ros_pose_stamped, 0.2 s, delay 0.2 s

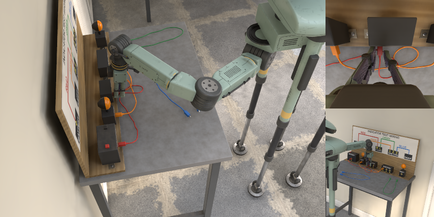R 818 -13 895, 16 0 -99, 0 -100 0, 21. Base. Camera 763 974 1963, -8 -62 -78, -98 17 -3
pose: {position: {x: 0.8178, y: -0.0130, z: 0.8948}, orientation: {x: 0.997, y: 0.002, z: 0.078, w: 0.002}}
gripper: {position: 0.0214}
base: {forward: 0.0000, left: 0.0000, turn_left: 0.000}

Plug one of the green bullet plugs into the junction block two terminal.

pose: {position: {x: 0.8177, y: -0.0129, z: 0.8967}, orientation: {x: 0.997, y: 0.002, z: 0.077, w: 0.002}}
gripper: {position: 0.0279}
base: {forward: -0.0001, left: 0.0000, turn_left: 0.000}
